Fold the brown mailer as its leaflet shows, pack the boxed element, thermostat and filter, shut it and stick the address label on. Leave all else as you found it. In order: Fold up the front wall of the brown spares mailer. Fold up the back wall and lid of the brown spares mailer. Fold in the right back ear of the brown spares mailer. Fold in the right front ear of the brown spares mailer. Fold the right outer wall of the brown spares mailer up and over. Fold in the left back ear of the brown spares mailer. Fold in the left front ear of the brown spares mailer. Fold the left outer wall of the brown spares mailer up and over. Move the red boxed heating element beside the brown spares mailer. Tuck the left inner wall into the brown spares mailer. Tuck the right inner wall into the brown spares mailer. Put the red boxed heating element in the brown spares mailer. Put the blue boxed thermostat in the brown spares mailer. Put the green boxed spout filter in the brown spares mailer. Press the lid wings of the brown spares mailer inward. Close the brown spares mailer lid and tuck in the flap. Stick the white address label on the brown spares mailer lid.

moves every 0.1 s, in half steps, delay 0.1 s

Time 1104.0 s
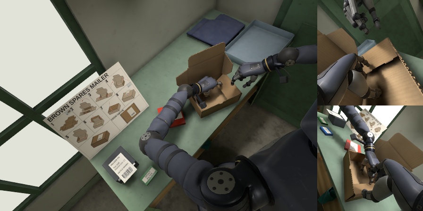C558 R564693390472596499404472509031t515516624i516578626m506544574r490540566l479539560e676636372 L539718400537590523423543453048t517496625i515409625m506456574r490460566l479461560e463669313

R505518516502466516500e496536498
R501528517502462516500r500500499l500500499e484552505
R497536520499456518500e469554516
R491540522496454518500 Lt499506500i500499500
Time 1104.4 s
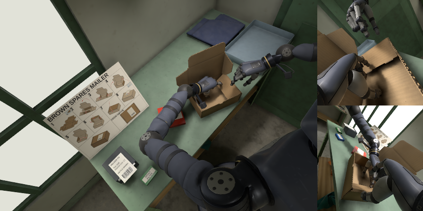C558 R565697393464593494408463487037t515511625i515582626m506544574r490540567l478539560e675642372 L539718400537590523423544453049t517496624i515409625m506456574r490460566l479461560e463669313

R489542518497462515500
R493542510499480508500
R496540505500494503500
R497538502 Lt498506499
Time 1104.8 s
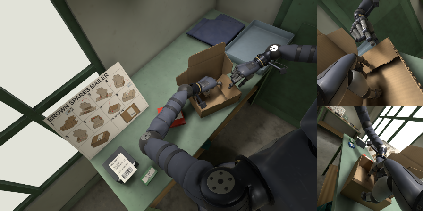C558 R563706396457588481419453465037t515511625i515582626m506544574r490540566l478539559e665654377 L539718400537590523423544453049t518496625i515408626m506456574r490460566l479461560e463669313

R497538502
R497538502
R498532504 Li501500500
R498524501
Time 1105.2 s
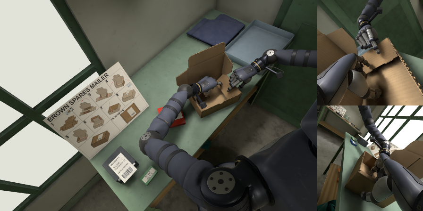C558 R563713396456588481419453465037t515511625i515582626m506544573r490540566l478539559e664657377 L539718400537590523423544453049t517497624i515408626m506456574r490460566l479461560e463669313

R501522502m500499502
hold
hold
hold
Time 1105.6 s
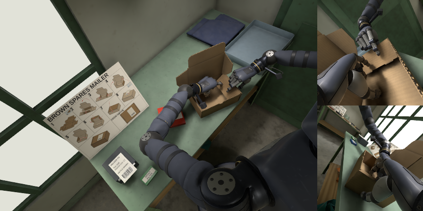C558 R562713397456588482419453465038t515511625i515582626m506545571r490540566l478539559e663657377 L540718400537590523423544453049t516497624i516409626m506456574r490460566l479461560e463669313

Rm501499504 L486502491492494509500t499501500i499502500
L473496481485488519500t499490500i500511500
Rm500498505 L466496475483486523500t500488500i500512500
L468506474481484525500t500488500i500511500
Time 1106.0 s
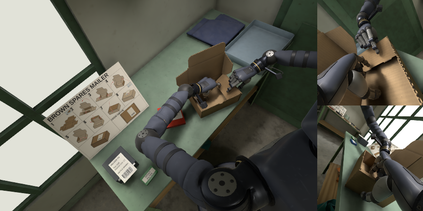C558 R562713397456588482419453465038t515511625i515582626m507545571r490540566l478539559e663657376 L536718398529594519422535448046t515495624i515413626m506456574r490460566l479461560e460662314

Rm500498505 L466512475481484525500t499500500i500501500e484414522
Rm500498506 L467514477483486523500t500483498i501517497m500500498r500500499l500500499
Rm500498506 L478520487489490516500t500499500i500504500m500501500r500500501l500499500
Rm500498507 L493526498495496506500t500497500m500500501r500500501l500499500
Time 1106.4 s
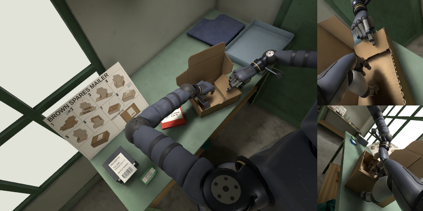C558 R562713397456588482419453465037t515511625i515582626m507543573r490540566l478539559e663657377 L528720391509599508425512435021t515479624i516430624m506456573r490460565l479461559e456645319

L500520503m500500501l500500501
hold
hold
Rm499499503
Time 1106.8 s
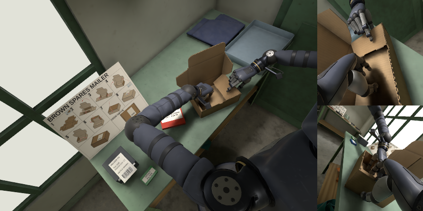C558 R562713397456588482419453464037t515511625i515582626m507543575r490540566l478539559e663657377 L528722391507599507426510434024t515480624i515426626m506457575r490460567l479461560e456645319

R500520500499500496500t500504500i500497500m499500501 Lt500500501l500500499
R496518501503500485500i500496500m500501500
R490514500507500472500t500504500i500496500m500501500e484472522
R487512500510500467500t500504500i500495500m500500501
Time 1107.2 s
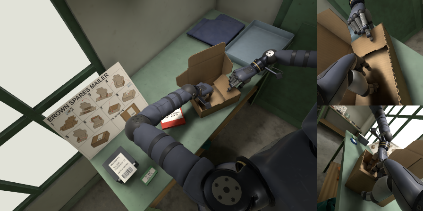C558 R562713397459590484418456464033t515514625i515580626m506543573r490540566l478539559e663656377 L528722391507599507425510434025t515481624i515426626m506457574r490460567l478461559e456645319

R486510501513500465500t500504500i500495500
R488510501513500465500t500504500i500494500
R490512500512500466500t500504500i500494500
R492514499512500466500t500505500i500499500 Lt499499500
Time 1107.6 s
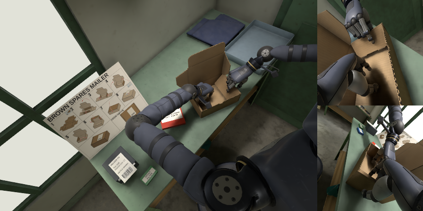C558 R562714397484599494409483461024t515519625i515573626m506543570r490540566l478539559e658647383 L528722391507600507425510434025t515481625i515426626m506457574r490460567l478461559e456645319

R492516499513500465500t500505500 Lt499499500
R494516499513500465500t500505500
R496514501513500465500t500505500e457474525
R497510500513500468500t500505500e451476525
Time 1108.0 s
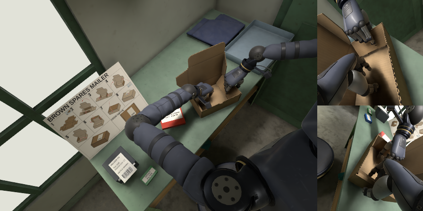C558 R561716397506600503408506461020t516524625i515573626m506543573r490540566l478539559e652644387 L528722391507600507426510434024t516481625i515426626m506457574r490460567l478461559e456645319

R496508501513500468500t499505500e451478522 Lt498499500
R496508501513500468500t500505500e447484520
R496508501514500469500t501515495i501482496m500500499r500500499l501500499e446482518
R496506501508500481500t503530487i504466488m500500497r500500497l501500497e466488511
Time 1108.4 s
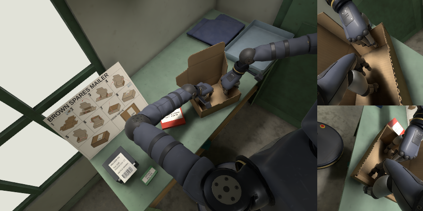C558 R562717397532594513414535463014t515529625i515573626m506543574r490540566l478539559e639639393 L528722391507600507425510434025t516481625i515426626m506457574r490460567l478461559e456645319

R496502501502500493500t505540478i507459479
Rt505537479i506473485m500500497r500500497l501500497
Rt505538479i505475487m500500497r500500497 Lt499496499
Rm500500497r500500497l501501498
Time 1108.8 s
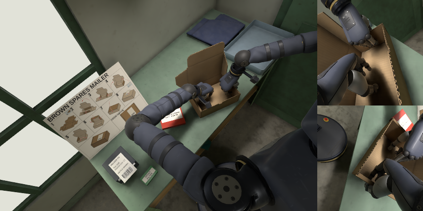C558 R562718397537591516416540464000t516537622i517556621m506543571r490540563l479539556e637638394 L528722391507600507425510434026t514482625i515426626m506457574r490460567l478461559e456645319

Rm500500497r500500497l500500498
Rt505536480i505474486m500500497l500500498 Lt500495500
Rm500500497r500501497l500500498
R494500499500500500500
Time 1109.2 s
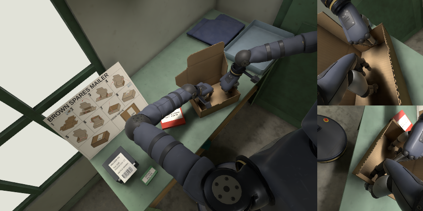C558 R562718397536592516416540464000t516537622i517556622m506544567r490540559l479539554e638638393 L528722391507600507425509434026t514482624i515426626m506457574r490460567l478461559e456645319

R496498498494500512500m500501497l500501499 Lt500494500
R499494498488498524500t505537478r499501498l500501499
R501492502486500531500 L500512500
R504490505485500534500t505539477i504477487r500501499l500501499
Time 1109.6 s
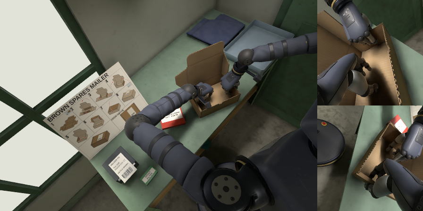C558 R562718397525596511412527461000t516536623i517554622m506546564r490542556l479541552e645641391 L527722391507600507425510434025t515481624i515426626m506457574r490460567l478461559e456645319

R505490506485500534500i504479488m500499499 Lt500495500
R504490505485502537500t505539477i504480489m500499499 Lt501497500
R504490505483502538500i503482489m500498499
R505492504482502539500i503483491m500498499 Lt502500500
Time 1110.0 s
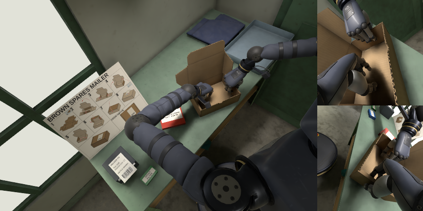C558 R562717397506600503409507459002t517533624i517551621m506549566r490543556l478541551e652644387 L527722391507600507425510434021t514477624i515426626m506457574r490460567l478461559e456645319

R505494504482502539500m500498499 Lt502502500
R505496504482502536500t505544476i502486492m500498500 Lt502504501
R504504502487504525500 Lt503505501
R501512502t506545475 Lt503506501
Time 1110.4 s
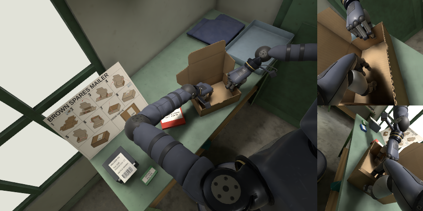C558 R562716398480598492411479460007t516529624i519548620m506553570r490543556l478541551e660650382 L527722391507599507425510434019t514475623i515426626m506457574r490460567l478461559e456645319

R500520500495502506500 Lt503507501
R500526500t506546475 Lt503508502
R501532502 Lt504509502
R500538500t504545476i503481486e494514499 Lt504509502
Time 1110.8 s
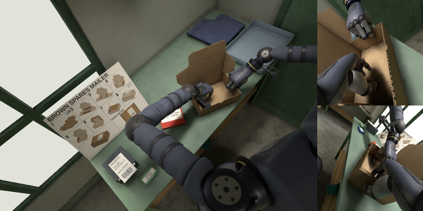C558 R562716398478597493411477460007t517529624i519548620m506554570r490544556l478541551e660651381 L528722391507599508425511434020t514476624i515426626m506457574r490460567l478461559e456645319

Re496514498 Lt504510501
Ri503481487
R503538500 Lt503509501
Lt503509501
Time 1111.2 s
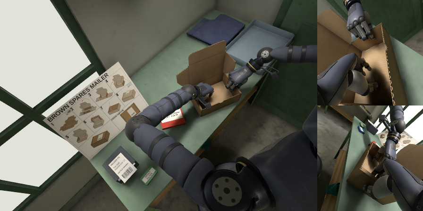C558 R562716398478597494411477460007t517529624i518548620m506554570r490544555l478541551e660650382 L528722391507599508425511434023t516479624i515426626m506457574r490460567l478461559e456645319

Rt503537484i503486491m500497499 Lt502509501
Rt501513497i501495498m500499500r500500501
Rt500499500i500501500m500500501 Lt502509500
Rt500498500i500502500
Rt500498500i500503500 Lt501509500
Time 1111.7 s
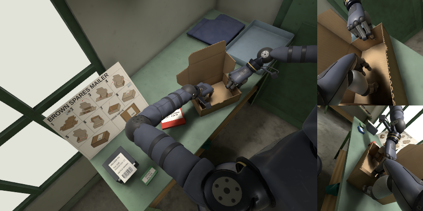C558 R562716398477597494411477461010t517527624i518549620m506554570r490544556l478541551e660650382 L528722391507599508425511434024t516480624i515426626m506457574r490460567l478461559e456645319

Rt500498499i500504500
Rt499491499i499518504m500498500r500499502l501498502
Rt498488499i498522505m500493502r500498505l500498505 Lt500508501
Rt498491500i498519504m500494501r499498509
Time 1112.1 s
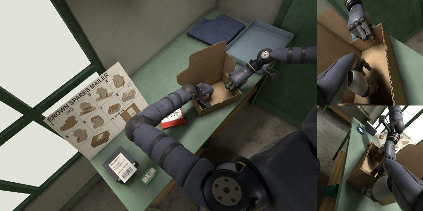C558 R561717398475597493412474461024t517519624i517562623m506553571r490544555l479540552e660651381 L528722391507599508425511434025t516481624i515426626m506457574r490460567l478461559e456645319

R506530501t499498501i498510502m501492502r500495512
Rt500502501i499505501m501494502r500498514l500501503 Lt499507501
Rt500503500m501494501r500499514l501501503
Rm500494500r499502513l501500502
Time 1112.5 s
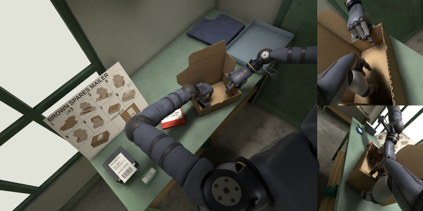C558 R561716398475596493411474461033t515514625i515576626m506549573r490539560l478540557e660651381 L528722391508599508426511434025t516481624i515426626m506457574r490460567l478461559e456645319

Rm500493499r499502513l501500501 Lt499507501
Rm500493500r499502514l500500501
Rm500493501l500499501 Lt498507501
Rm500493501r500502513 Lt498507501
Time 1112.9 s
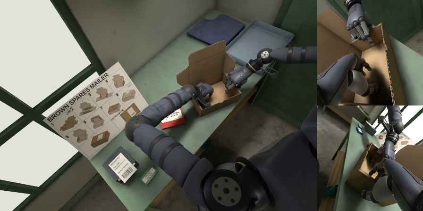C558 R561716397475597494411474461031t515516624i516577626m506546574r490539563l478540558e660651381 L528722391508599508426511434025t516481624i515426626m506457574r490460567l478461559e456645319

Rm500492501r500503513
hold
R512540503m501493500r500504511
Rm501494499r500503509 Lt498507500
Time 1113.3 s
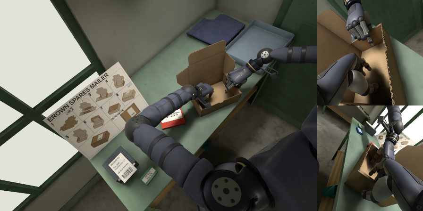C558 R560716397475597494411475461029t515515624i516577626m506542573r490541574l478539559e659651382 L528722390508599508426511434024t516480625i515426626m506457574r490460567l478461559e456645319

Rr500499494
Rr500498492
Rt499503500m500495506r500496494 Lt496508501
Rm500496506r500499496
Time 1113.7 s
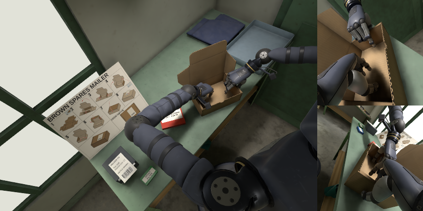C558 R561717397477597492411476461032t515513624i516577626m507542570r490541570l478539559e659651382 L528722391508599507426511434023t516479624i515426626m506457574r490460567l478461559e456645319

Rt500505501m500496507
R514524502t500506501m500497508 Lt496509500
R521516504493502500500t500507500r500500498
R528508504493504498500m499497508r500500498
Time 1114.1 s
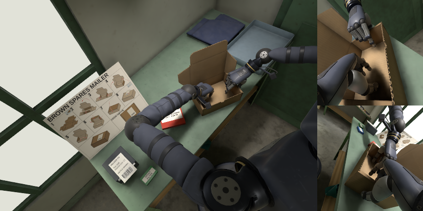C558 R561717398477597492411476462031t515514625i516577626m507542573r490540567l478539559e659651382 L528722391508599507426511434023t516479624i515426626m506457574r490460567l478461559e456645319

R534502505493504498500t500506499r500500497 Lt496510500
R535492503493504498500t500505499m500497505
R538464497495508496500m500497501 Lt496511500
R541436491498514497500t500499500r500500501 L494506499t496512500
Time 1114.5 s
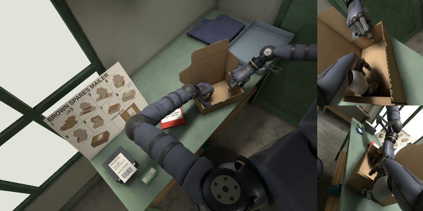C558 R567712398480597490409477466024t515520624i516577626m506541580r490540565l478539559e664647379 L528722391508599507426510434023t515479624i515426626m506457574r490460567l478461559e456645320

R541428491498528494500t500497500m500501496 L497472500500504500500
R542440499497540490500m500503495 L500434500502508499500e489466496
R542458506497546490500t500498500m500503496 L497408500502512499500t501499501e484454492
R543470510499548488500 L488410491500514500500t503492501e481460485
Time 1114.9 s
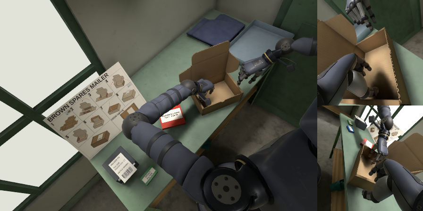C558 R576698398483598494402483491028t514517624i516577626m506543575r490540566l478539559e676637371 L528710391508599507422510438033t512489624i515426626m506457574r490460567l478461559e454639319

R544478512499550488500 L465426481497516502500t503491500e473474471
R541478514499550488500 L442442474497520502500e467480460
R538480511499548488500 L425462464497522502500e464496449
R538476514499548488500 L418472462498522504500e466502445
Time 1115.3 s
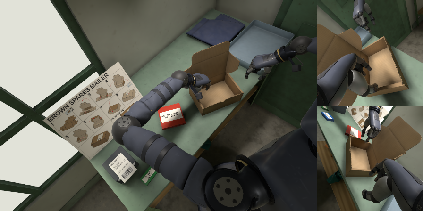C558 R585694401490599498403490523029t514517624i516577626m506543574r490540566l478539559e683634365 L519698387507600505415508447025t515481624i515426626m506457574r490460567l478461559e449635313

R539476515499550488500 L417490460496522505500e470506447
R538480514497546490500 L415502461496520505500e476506455
R524488509498530494500 L415508461495520504500e479510456
L415508461496522505500e483506461
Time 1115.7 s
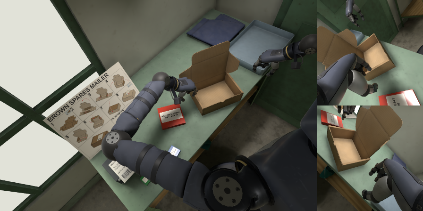C558 R593689404497600499416498555029t514517624i516577626m506543574r490540566l478539559e687630358 L499696377504600502407504463025t515481624i515426626m506457574r490460567l478461559e442636299

L415510461496522505500e485500464
L419516463498520504500
L437540473498514504500
L458560481498510504500
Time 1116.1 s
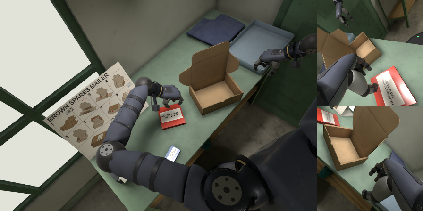C558 R593689404497600499417498556029t514517624i516577626m506543574r490540566l478539559e687630358 L483699370501600501403501475024t515481624i515426626m506457574r490460567l478461559e439636293

L480546490
L493518498
L500502500500500500500
hold
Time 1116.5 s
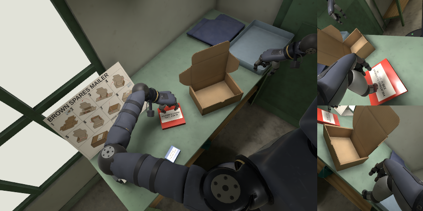C558 R593689404497600499417498555029t514517624i516577626m506543574r490540566l478539559e687630358 L479706369500600500402500478024t515481624i515426626m506457574r490460567l478461559e439640292

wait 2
R500500497
hold
R500498497
hold
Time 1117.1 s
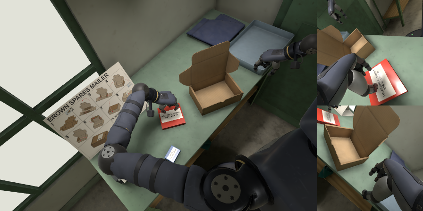C558 R593689403497600499417498555029t514517624i516577626m506543574r490540566l478539559e687630358 L479706369500600500402500478024t515481624i515426626m506457574r490460567l478461559e439640292

hold
hold
Lt500502501i500497500m500500501
Lt500514501i500482498m499498508r500501505l501500502
Lt500534496i501468494m498473534r498491528l501502514
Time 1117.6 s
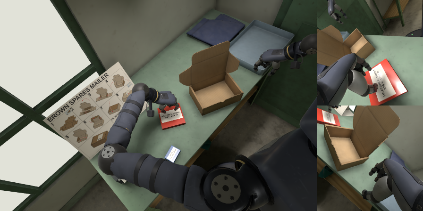C558 R593689403497600499417498555029t514517624i516577626m506543574r490540566l478539559e687630358 L479706369500600500402500478025t515481625i515425626m506457575r490460567l478461559e439640292

Lt498544488i505455485m498435538r496457547l497480540
Lt498538483m499422520r496419532l492438538
Lt498522486i504479488m500446500r498424507l488417507
Lt502509492m500476494r502460492l493441486
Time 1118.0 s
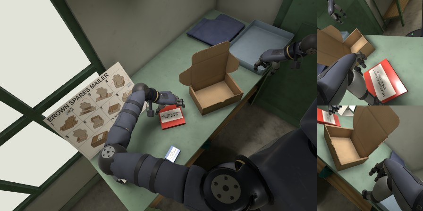C558 R593689403497600499417498555029t514517624i516577626m506543574r490540566l478539559e688630358 L479706369500600500402500478096t513529613i520376612m504385615r486398616l473419606e439640292

Lm500490496r502484492l500477484
Lt502502498m500495497r501492496l501492491
L499510498
L499526498r500498499
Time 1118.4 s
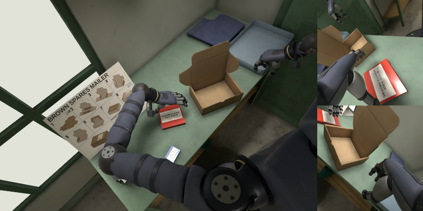C558 R593689403497600499417498555029t514517624i516577626m506543574r490540566l478539559e688630358 L479706369500600500402500478096t515536607i521370607m504370609r488370605l469377585e439641292

L500540497
L500544497e505514506
L499542498
L502542499
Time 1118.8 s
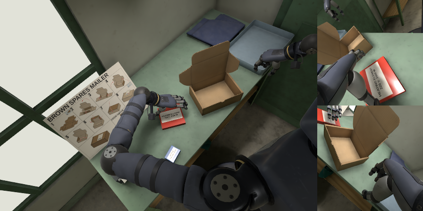C558 R593689403497600499417498555029t514517624i516577626m506543574r490540566l478539559e688630358 L479714368500600500402500478096t515536607i521370607m504370608r488369604l469375584e440643293

L502544499
L499542498
L499532498
hold
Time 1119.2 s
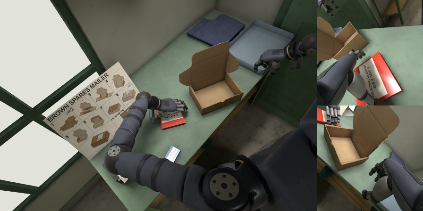C558 R593689403497600499417498555029t514517624i516577626m506543574r490540566l478539559e687630358 L479724368500600500402500478096t515536607i521370607m504370608r488369604l469375584e442648294

L501502502
hold
hold
Lt500495504i500505504m500505504r500506505l501503504
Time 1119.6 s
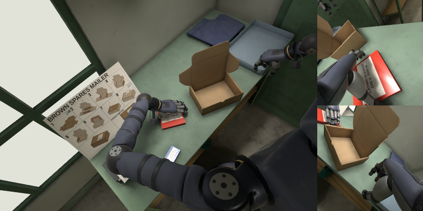C558 R593689403497600499417498555029t514517624i516577626m506543574r490540566l478539559e687630358 L479725368500600500402500478096t515536607i521370607m504370608r488369604l469375584e442649294

hold
Lt500496504i500505504m500504504r500506505l502504504
Lt500498503i500504504m500504504r500505504l502504505
Lt500498502i500504504m500504504r500505504l501504504
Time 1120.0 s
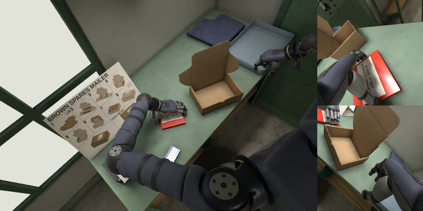C558 R593689403497600499417498555029t514517624i516577626m506543574r490540566l478539559e687630358 L479725368500600500402500478096t515531612i521376612m504376613r488376611l471380589e442649294

Lt500497502i500505504m500505504r500505504
Lt500497502i500507505m500506504r500505504l500503503
Lt500496502i500507504m500506504r500506504l500503503
Lt500497502i500502501m500505503r500506504l500504503
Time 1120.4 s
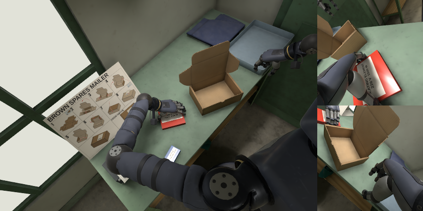C558 R593689403497600499417498555029t514517624i516577626m506543574r490540566l478539559e687630358 L479725368500600500402500478096t515528614i521382617m504382618r488382615l471384593e442649294

Lt500501500m500505503r500506503l500504504
Lt500502499m500505503r500501500l500504504
Lt500496501i500502501m500501500r500502501l500505504
Lt500487505i500506502m500501499
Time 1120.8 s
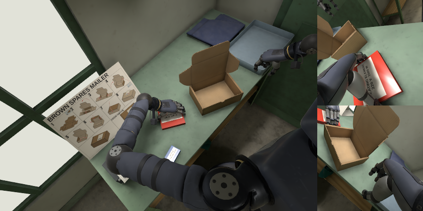C558 R593689403497600499417498555029t514517624i516577626m506543574r490540566l478539559e687630358 L480724368500600500402500478096t515528614i521383618m504386621r488386618l471389598e442649294

Lt500481507i500510504m500504500r500503501
Lt500482506i500511504m500507501r500506502l500499499
Lt499485506
Lt499487505i500512505m500508502
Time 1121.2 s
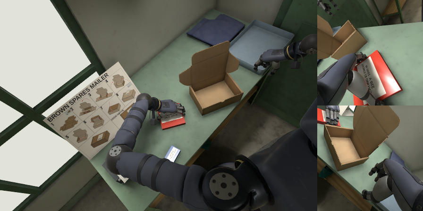C558 R593689403497600499417498555029t514517624i516577626m506543574r490540566l478539559e687630358 L479725368500600500402500478096t516521618i521384618m504385620r488385617l472395601e442649294

Lt498486505
Li500511504m500506502
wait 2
Li500507502l497497499
Lt499487504i500507503l496498499
